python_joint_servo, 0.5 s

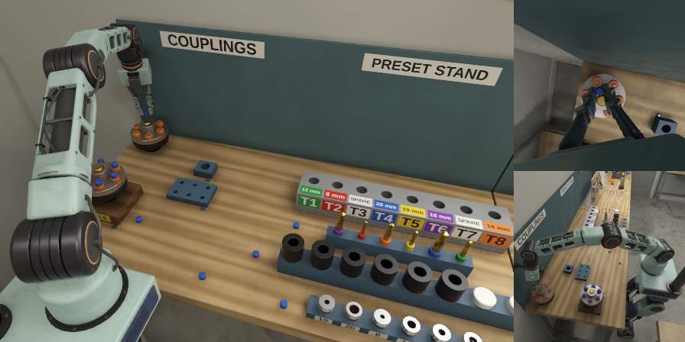R joints -25 58 -9 47 10 64 -9, 705 265 147, 17 8 -98, 44 -90 0, 17. Torso joints 405. Base. Camera -225 -414 797, 72 21 -66, 28 -96 -1
arm.servo_j([-0.434, 1.020, -0.165, 0.822, 0.177, 1.115, -0.163])
arm.gripper.move(0.017)
torso.move(0.405)
base.move(0.000, 0.000, 0.000)

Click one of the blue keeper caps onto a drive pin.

arm.servo_j([-0.435, 1.092, -0.160, 0.746, 0.178, 1.106, -0.149])
arm.gripper.move(0.000)
